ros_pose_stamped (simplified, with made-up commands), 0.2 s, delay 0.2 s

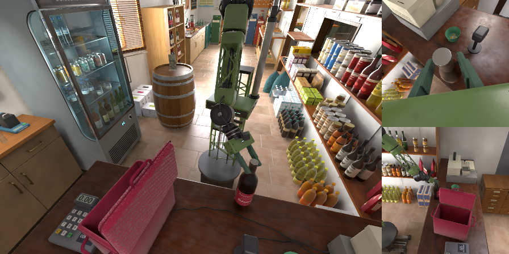R 825 386 263, 33 72 -60, 91 -42 -1, 51. Base. Camera 1315 396 796, -69 -40 -61, -50 87 -1
pose: {position: {x: 0.8250, y: 0.3856, z: 0.2632}, orientation: {x: -0.756, y: -0.480, z: -0.374, w: 0.241}}
gripper: {position: 0.0512}
base: {forward: 0.0000, left: 0.0000, turn_left: 0.000}

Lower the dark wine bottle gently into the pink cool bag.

pose: {position: {x: 0.8314, y: 0.3991, z: 0.2526}, orientation: {x: -0.755, y: -0.481, z: -0.377, w: 0.238}}
gripper: {position: 0.0501}
